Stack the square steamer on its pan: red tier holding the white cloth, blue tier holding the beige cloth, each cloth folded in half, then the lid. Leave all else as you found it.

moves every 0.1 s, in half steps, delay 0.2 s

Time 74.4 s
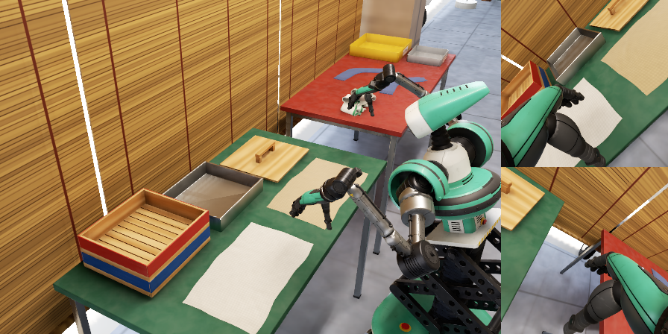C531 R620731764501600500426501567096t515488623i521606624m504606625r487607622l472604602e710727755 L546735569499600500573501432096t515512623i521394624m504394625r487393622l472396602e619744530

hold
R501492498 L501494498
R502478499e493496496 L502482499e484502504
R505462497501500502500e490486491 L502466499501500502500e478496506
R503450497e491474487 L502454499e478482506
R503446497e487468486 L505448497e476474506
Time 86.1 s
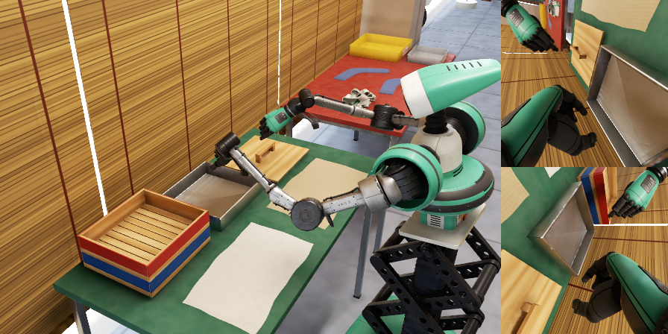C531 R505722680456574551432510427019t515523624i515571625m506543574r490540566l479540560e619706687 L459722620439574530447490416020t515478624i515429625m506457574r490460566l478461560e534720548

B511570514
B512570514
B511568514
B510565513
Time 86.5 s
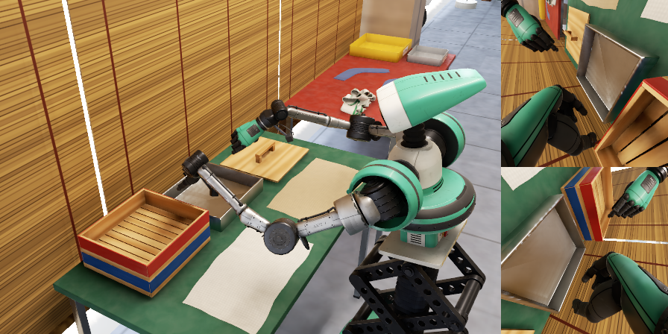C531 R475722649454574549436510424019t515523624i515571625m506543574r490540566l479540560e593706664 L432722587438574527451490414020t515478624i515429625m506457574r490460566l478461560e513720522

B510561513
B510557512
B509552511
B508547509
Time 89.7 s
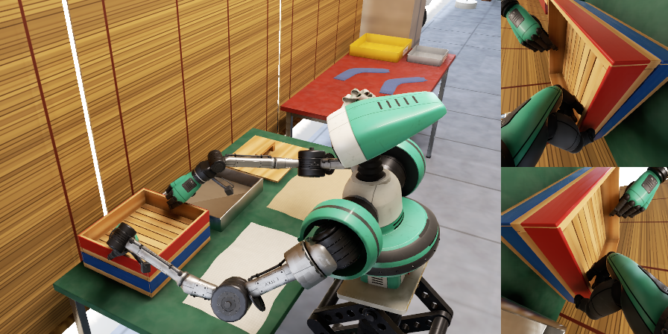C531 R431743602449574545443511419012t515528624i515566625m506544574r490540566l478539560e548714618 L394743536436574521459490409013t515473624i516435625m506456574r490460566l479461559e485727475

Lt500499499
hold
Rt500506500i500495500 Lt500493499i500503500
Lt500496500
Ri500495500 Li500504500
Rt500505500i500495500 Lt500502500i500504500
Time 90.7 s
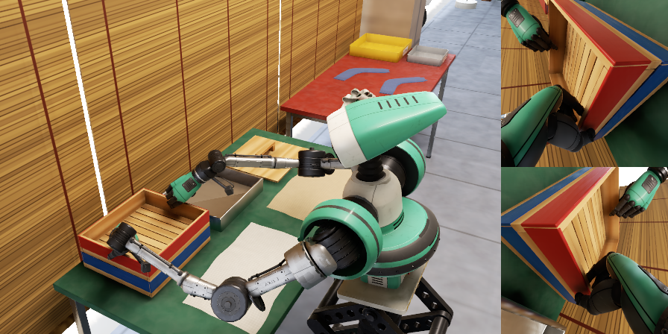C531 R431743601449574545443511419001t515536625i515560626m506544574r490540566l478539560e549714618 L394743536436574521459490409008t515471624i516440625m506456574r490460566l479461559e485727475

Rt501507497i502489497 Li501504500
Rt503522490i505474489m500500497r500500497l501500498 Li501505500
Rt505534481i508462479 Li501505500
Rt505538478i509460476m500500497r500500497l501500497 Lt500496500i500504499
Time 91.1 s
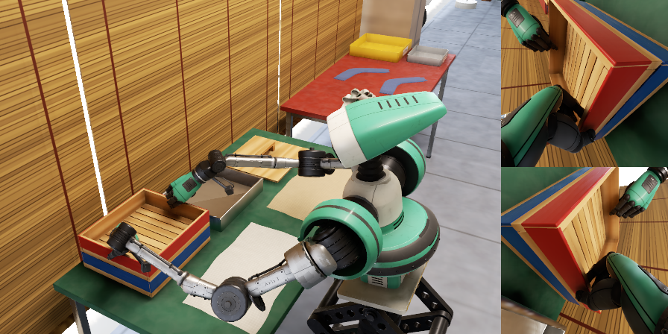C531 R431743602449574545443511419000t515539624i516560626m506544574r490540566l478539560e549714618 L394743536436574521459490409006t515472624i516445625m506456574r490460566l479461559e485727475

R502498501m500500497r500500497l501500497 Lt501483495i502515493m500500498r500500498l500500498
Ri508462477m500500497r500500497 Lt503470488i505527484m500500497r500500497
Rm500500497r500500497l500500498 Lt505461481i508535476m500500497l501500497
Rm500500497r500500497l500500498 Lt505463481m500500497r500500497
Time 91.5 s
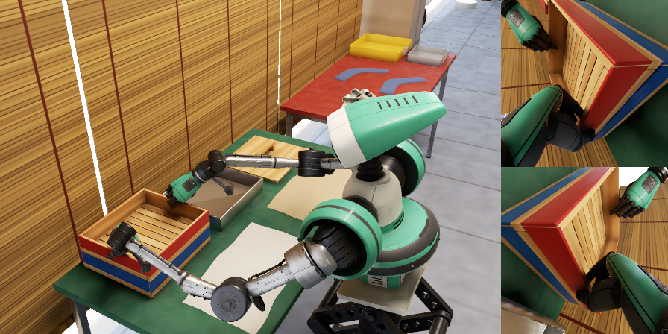C531 R431743602449574545443510419000t515540624i516558625m507544570r490540562l479539556e549714618 L394743537436574521459490409001t515469624i517448625m506456573r490460565l479461558e485727475

Lt505462481i508535476m500500497r500500497l501499497
Rm500500497r500501497l500501498 Lm500500497r500500497
Lm500500497r500500497l500500498
Rm500500497l500501498 Lm500500497r500500497l500500498
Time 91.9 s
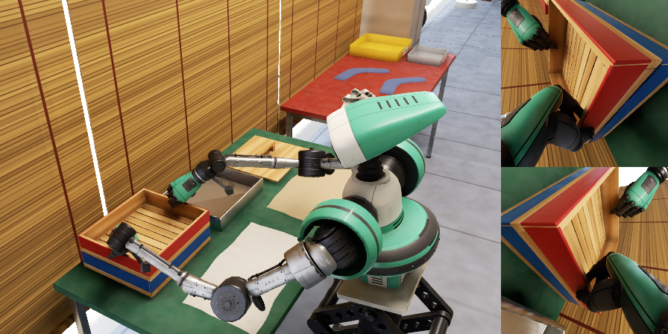C531 R431743602449574545443510419000t516540624i516559625m507544567r490540559l479540554e549714618 L394743536436574521459490409000t515467624i517449624m506456569r490460561l479460555e485727475

hold
Rm500501498r500501499l500501499 Lm500500497r500499498l500499498
hold
L501498496
Rr499502499 Lm500499498r499499499l500499499
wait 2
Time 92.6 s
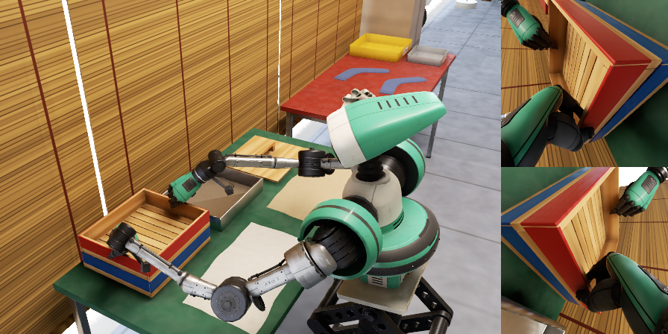C531 R431743602449574545443510419000t516540624i516559625m507545563r490542556l478542551e549714618 L394743536436574521459490409000t515467624i517449625m506456564r490459557l479459552e485727475

R502482501 L501482498r500499499
R503466503 L504466501
R513450520 L514450518
R528450543 L526450540
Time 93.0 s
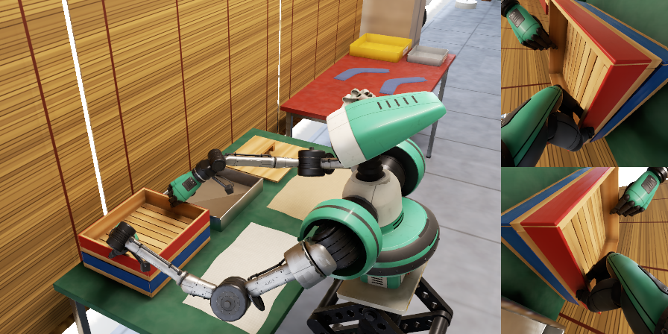C531 R431740602449574545443510418000t516540624i516559625m507545563r490543556l478542551e548713619 L394740536436574521459490409000t515467624i517449625m506455563r490458556l478459551e485726475

R541466569 L541466568
R551488587 L551486585
R555498594e557504555 L556496590
R555496592e558500551 L556496590
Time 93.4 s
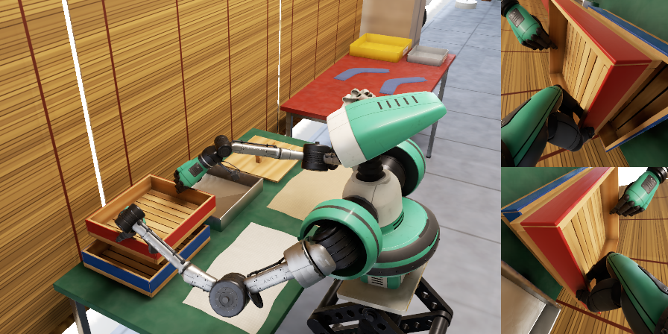C531 R439734615449574545443510419000t516540624i516559625m507545563r490543556l478542551e556712627 L402733549436574521459490409000t515467624i517449625m506455563r490458556l478459551e485726480

R556496590 L556496588502502501500
R556496590 L556494588
R558498591 L556496588
R556498590 L556496590
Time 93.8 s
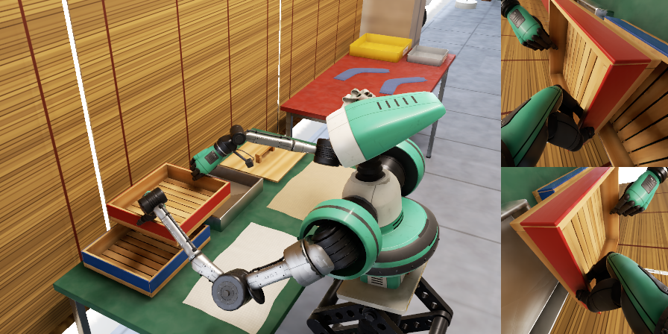C531 R451733634449574545443510418000t516540624i516559625m507545563r490543556l478542551e568713637 L413734569436574521458490410000t515467624i517449625m506455563r490458556l478459551e486729488

R555496592 L556496590
R555496592 L555496588
R554498590 L555496588
R554498590 L556496588e502480544
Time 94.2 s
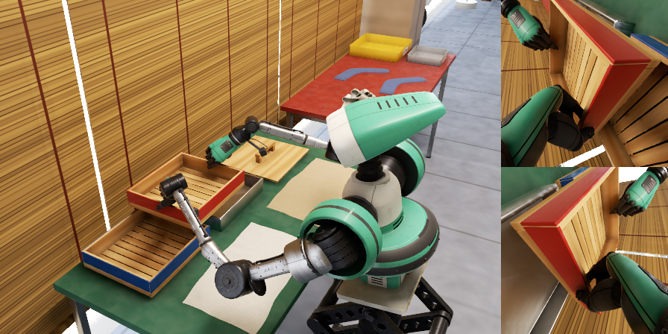C531 R463733654449574544443510418000t516540624i516559625m507545563r490543556l478542551e579713643 L425733589436574521458490410000t515467624i517449625m506455563r490458556l478459551e488729499

R556498590 L556498588e491466531
R553500585502502501500 L552502583e490460528
R543514568 L543514568e500478531
R532526550 L532524548e509496527
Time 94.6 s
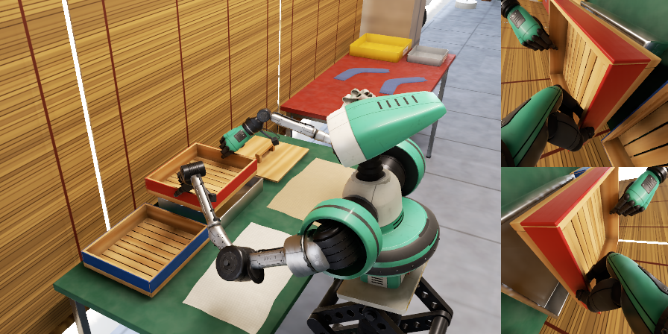C531 R474734674449573545443510419000t516540624i516559625m507545563r490543556l478542551e587711645 L436734609436574521459490410000t515467624i517449625m506455563r490458556l478459551e488723507

R517534528 L516534523500502500500
R504528507 L505532505
R501518498501502498500 L499520496
hold
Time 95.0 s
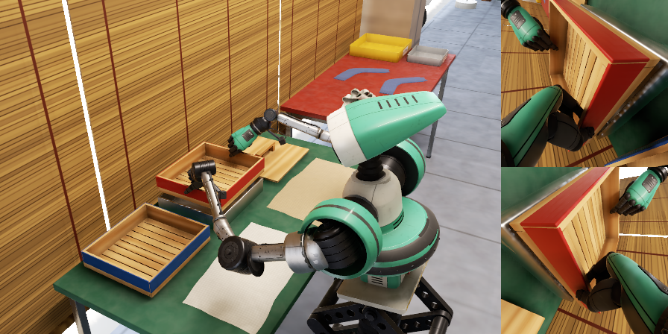C531 R478741681449573545443510419000t516540624i516559625m507545563r490543556l478542551e589713645 L441740616436574521458490410000t516467624i517449625m506455563r490458556l478459551e490724511

hold
hold
R500500500502500499500 L499504498
R498504499 L496508499502500499500
R500506500502502499500 L498510499
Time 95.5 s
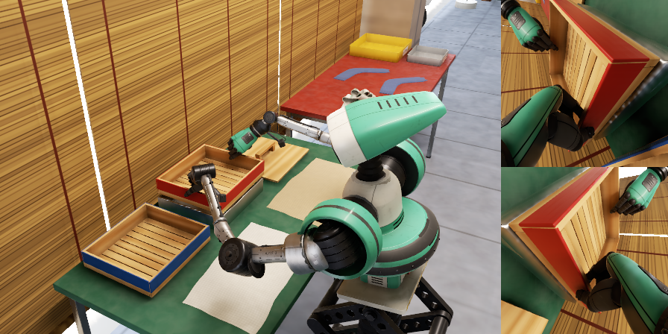C531 R478741681450574545442510419000t516540624i516559625m507545563r490543556l478542551e588713645 L440741615436574522458490410000t516467624i517449625m506455563r490458556l478459551e490724511

R502506499 L501508498
R502506499 L502506499
R502508501 L502506499
R502510501 L501508498
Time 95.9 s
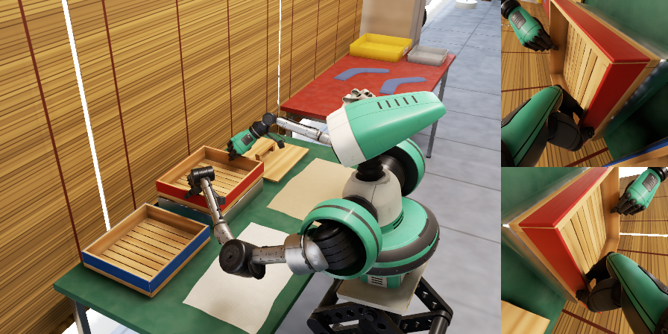C531 R478743681451574546442511419000t516540624i516559625m507545563r490543556l478542551e588714645 L440744616437574522458491410000t515467624i517449625m506455563r490458556l478459551e490725510

R502510499 L501508498
L501504496
hold
R500500500 L501502498
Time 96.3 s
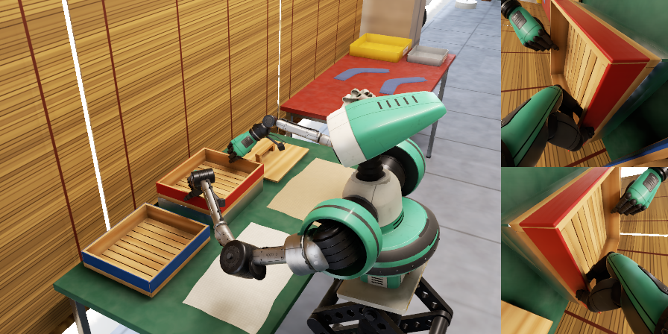C531 R478746681450574546442511419000t516540624i516559625m507545563r490543556l478542551e589715645 L440746616436574523458491410000t515467624i517449625m506455563r490458556l478459551e491726510

hold
R500500500500500500500t504529485i506469484 L501504498t503471488i506528484r500499500
Rt501510496i502489496 L501502498t501489497i502510496
Rt500499500i500501500 Lt500501500i500499500r500501500
R500498500t500499500i500501500 L500500500t500501500i500499500r500501500
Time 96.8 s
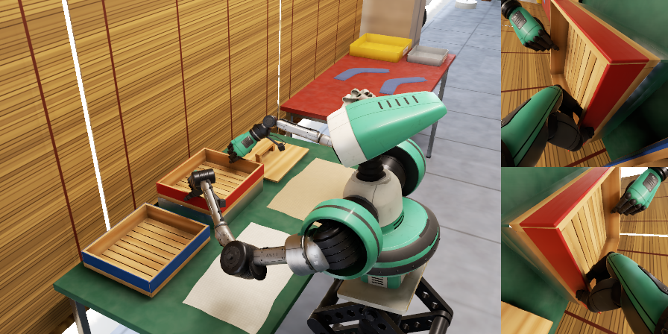C531 R478746680450574546442511419000t516539624i516559625m507545563r490543556l478542551e588715645 L440746615436574523458491410001t515467624i517448625m506455563r490457556l478459551e491726510

R500494500t500499500i500502500 L500496500t501502500i500499500
R500482500t500499500i500502500 L500484500t501502499i500499499
R500464500t500493500i499505500m500500502r500499501l500499501 L500466500t500505500i499493500m500500502r500500501l500501501
R500440500t500487500i499511500m500501504r500499502l500500503e500472508 L501438498t500509500i499484499m500499504r500502503l501502503
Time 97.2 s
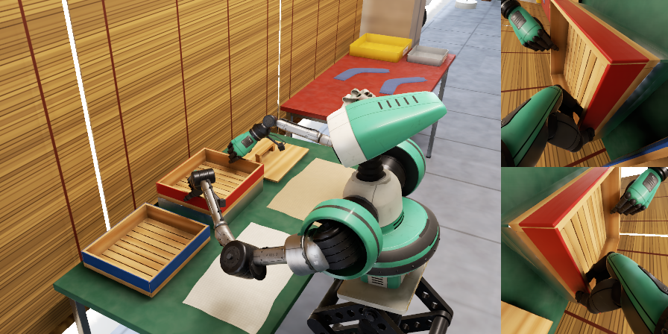C531 R478744681450574546442511419001t516537624i516562626m507545563r490543556l478542551e588714645 L440745615436574522458491410005t515470624i517445625m506455563r490458556l478459551e490726510

R501420496t499495500i499502500m500499505r500498506l500499503 L502418499t500502501i499490500m500501506r500501506l501502505
R508416488494508498500t500494500i500504500m500498507r500499504l501497504 L512418495501490496500t500505501i499491501m500503505r500501504
R514428479488516497500t500492500i500507500r500499507l501498505 L525430490503480488500t500508501i499491501m500502505r500500503
R520456472485520496500t500486500i500513500m499499505l500500503 L535456487506474485500t500514500i500487500m500500505r500500502l500500502e490488491
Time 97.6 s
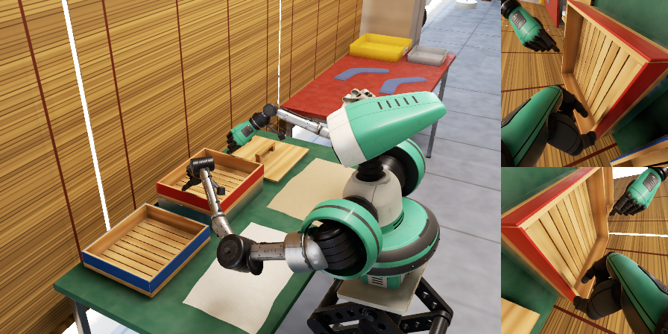C531 R479729680452575546440510421012t515529624i515568626m507544568r490541561l478540555e588708647 L441730615437574521460492409016t515475624i515432625m507456569r490460561l479461555e488720512

R524484467483524495500t500483500i500516500r500499503l500501503 L542482485507470483500t500517500i500484500r500500502e492498483
R524498467483526495500t500482500i500517500m500500502r500500502l501500502 L542498485507468481500t500518500i500483500m500500503r500500502l500500502e496504484
R524500467483524495500t500482500i500518499l501500501 L542500485507468481500t500518500i500482500r500500502l500500502e494500486
R523498469483524495500t500482500i500517499l501500501 L542500485507468481500t500518498i500484499r500500502e496502491
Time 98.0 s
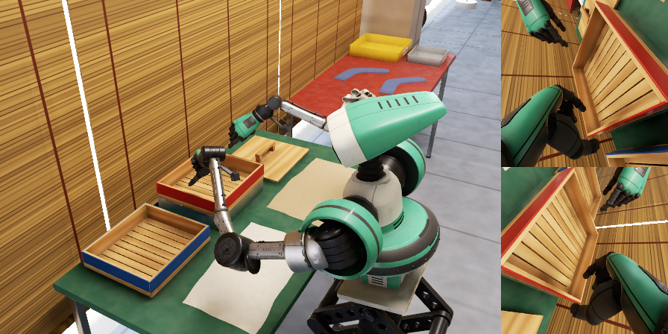C531 R484724673462581544427504431039t515510625i515586626m506543573r490540565l478539559e594707648 L449724611443581512480501402044t515494625i515414626m506456574r490460564l479461558e487719509

R524498467481526495500t500483499i500513498 L542498485507466481500i500486498
R524498467480526497500 L542498485505466481500
R524498467482524497500i500503499 L542498483505468481500e502504501
R523498469481524495500 L542498483507468483500t500501500e495496495
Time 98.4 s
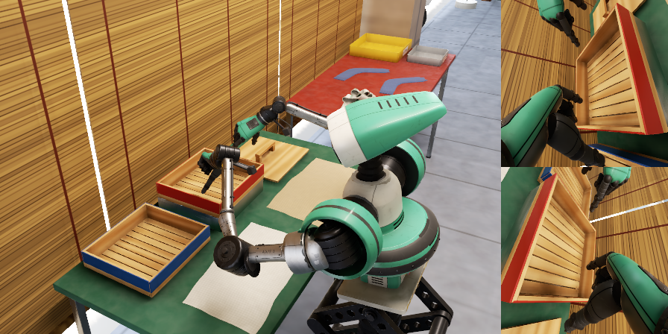C531 R489724666473588539416498446070t515489623i515605624m506543574r490540566l479539560e599706649 L459724608453588503506507400070t515511623i515395624m506457574r490460566l478461559e487721508

R524498467481524495500 L540498482507468483500
R524498467483526495500 L540498482505468481500e503502505
R524500467481526495500 L542500485505468481500e497492503
R525500470481524495500 L540498484507468481500e494488500
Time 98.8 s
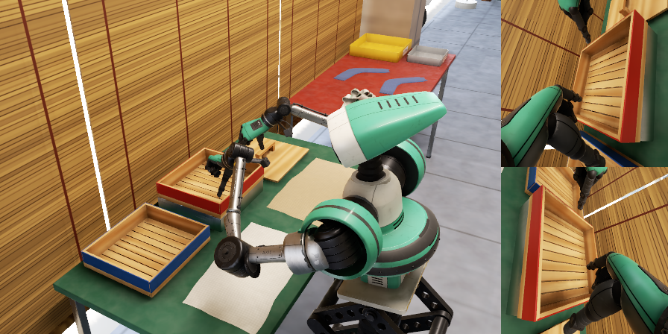C531 R496724658484594529406494466071t515488623i515604624m506543574r490541566l479539560e604706649 L469724603467594497534509406072t515512623i515394624m506457574r490460566l478461559e487722508

R525498470481524495500 L540498482507468481500e494486500
R523498469483526493500 L540498482505468481500e498492506
R523498469483526495500 L540498482505468481500e500492506
R526500468481524495500 L540500482505468481500e495486503
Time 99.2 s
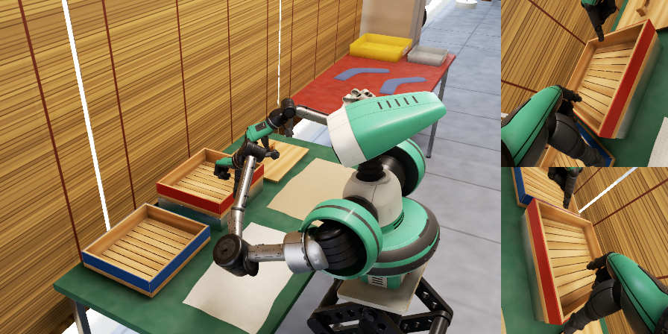C531 R500724651491598520402495483071t515488623i515604624m506543574r490541566l479539560e607705649 L477724600479598496554509416072t515512623i515394624m506457574r490460566l478461559e486719508

R525498470481524495500 L540500482507466481500e492478500
R523500469483524495500 L538500482507468483500e496488505
R522500473485522496500 L536498483505472483500e500494506
R519500478487518494500 L528500487504478487500e498494506
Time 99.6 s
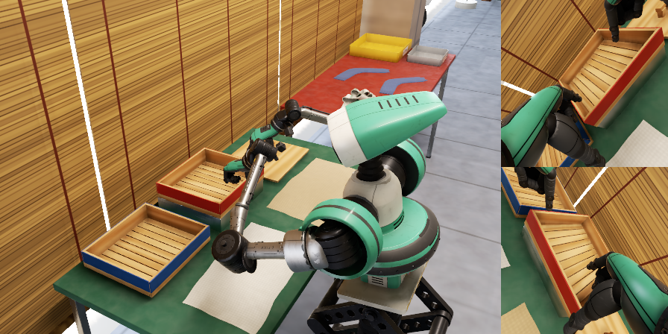C531 R506724644497600507400497502071t515488623i515604624m506543574r490541566l479539560e611704649 L487724596492600498574504433072t515512623i515394624m506457574r490460566l478461559e485717508

R513498485490512497500 L519498491503484490500e497492503
L510500494
hold
L500500500
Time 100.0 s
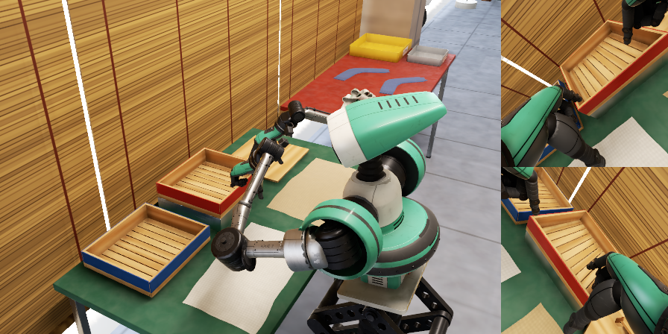C531 R509724640499600501401499512071t515488623i515604624m506543574r490541566l479539560e613703649 L491724594500600500582500442072t515512623i515394624m506457574r490460566l478461559e485716509

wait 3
R501500498 L500500500
R499500498
L500500500
hold
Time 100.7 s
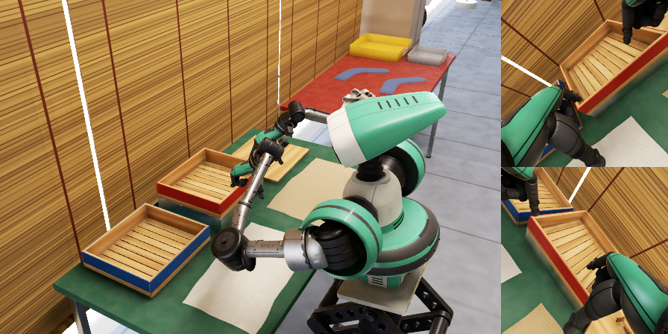C531 R509724640500600501401500512071t515488623i515604624m506543574r490541566l479539560e612703649 L491725594500600500581500442072t515512623i515394624m506457574r490460566l478461559e485716509

hold
B499499502
B497497510
R502498499 B494494521
B491491532
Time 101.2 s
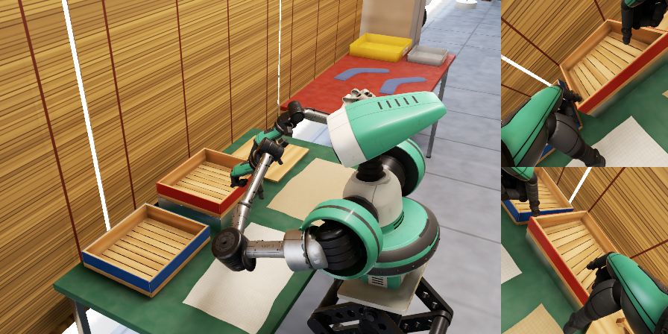C531 R508724640500600501401500510071t515488623i515604624m506543574r490541566l479539560e612703650 L491725593500600500582500443072t515512623i515394624m506457574r490460566l478461559e486716508

B489488542
B486485552
B484483560
B482481567
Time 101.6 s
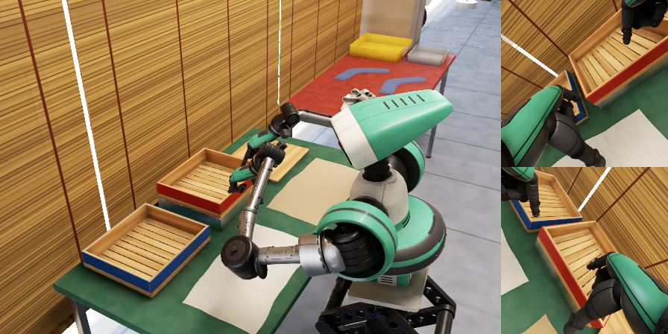C531 R501724631500600501400500498071t515488623i515604624m506543574r490541566l479539560e603703654 L490725583500600500589500453072t515512623i515394624m506457574r490460566l478461559e495716498

B481479572
B479477576
B479477578
B479477579
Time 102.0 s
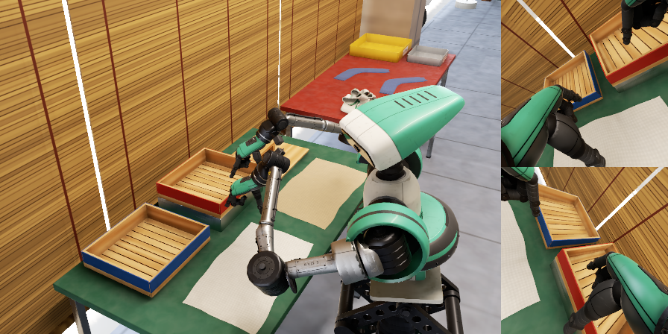C531 R492724613500600501403500477071t515488623i515604624m506543574r490541566l479539560e586703658 L491725564500600500596500473072t515512623i515394624m506457574r490460566l478461559e514716482

L500500500 B480477578
B480478575
B481480570
B482481564
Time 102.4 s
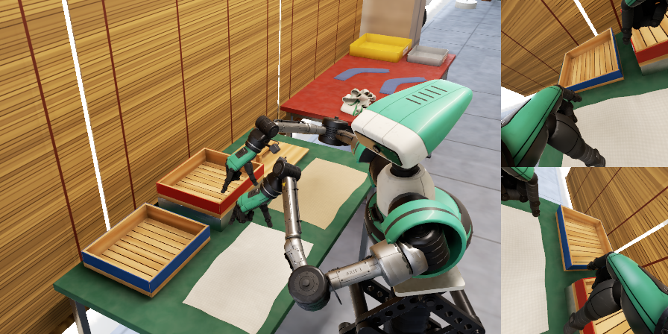C531 R485724590499600500412500453071t515488623i515604624m506543574r490541566l479539560e567703658 L497725543500600500600500499072t515512623i515394624m506457574r490460566l478461559e538716470

B485483556
B487486548
B490490538
B492493528
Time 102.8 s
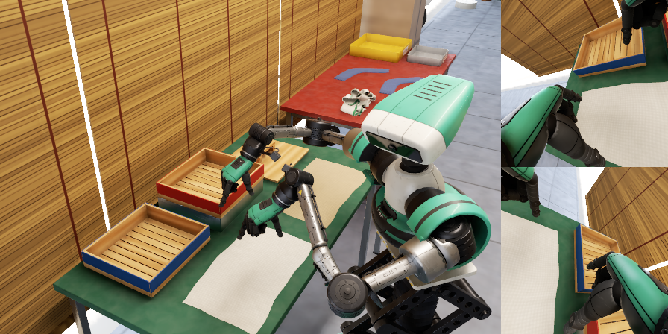C531 R485724577499600500420499440071t515488623i515604624m506543574r490541566l479539560e553703655 L504725532500600500599500514072t515512623i515394624m506457574r490460566l478461559e557716465

B495495517
hold
hold
hold
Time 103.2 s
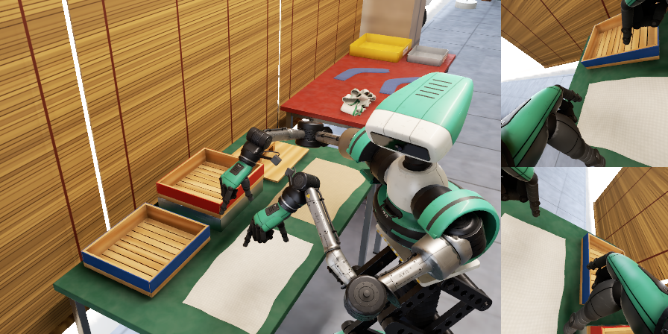C531 R485724572499600500423499436071t515488623i515604624m506543574r490541566l479539560e549703654 L507725528500600500598500520072t515512623i515394624m506457574r490460566l478461559e564716464

hold
hold
hold
hold
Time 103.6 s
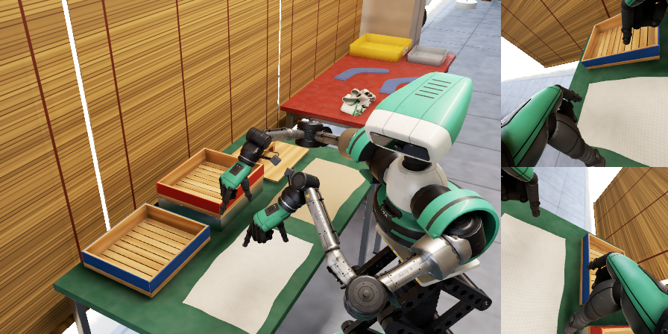C531 R485724572499600500423500436071t515488623i515604624m506543574r490541566l479539560e549703654 L506725528500600500598500519072t515512623i515394624m506457574r490460566l478461559e564716465

hold
R499508496500496500500 L503508503502494501500
R496518493499492498500 L505518505501486502500e498498499
R493530488497488497500 L507530510501478502500e496492499
R490538485497484497500 L508536515503472503500e495492505
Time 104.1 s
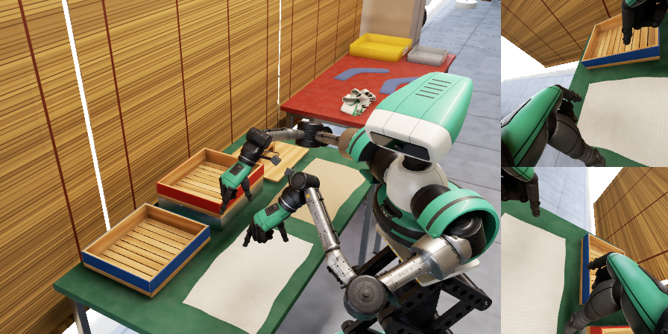C531 R485725571500600500425500434071t515488623i515604624m506543574r490541566l479539560e549704653 L507726528500600501597500523072t515512623i515394624m506457574r490460566l478461559e564716465

R488544484497482497500 L512542518505468504500e495494511
R488546482495482496500 L512546516505466504500e494496513
R489548480495480496500 L512546516503466503500e493498517
R489548480497480495500 L512546516503466503500e490500522
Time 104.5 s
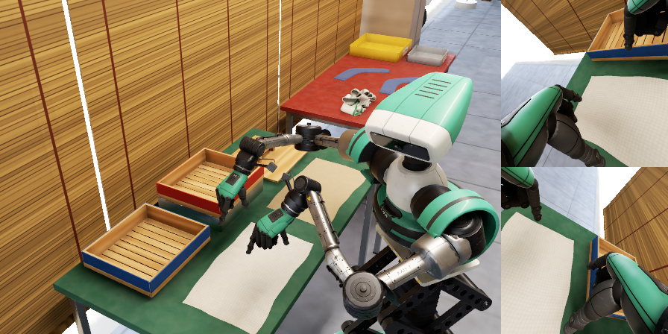C531 R482734568502600498433500426071t515488623i515604624m506543574r490541566l479539560e548708651 L508734532497600503590502543072t515512623i515394624m506457574r490460566l478461559e563715466

R488546482497482495500 L512546518505466504500e489500524
R488548482495482496500 L512548516505466504500e491500525
R488548482495480496500 L512546518505466504500e489488526
R488548482497480497500 L512546518503466503500e486482527
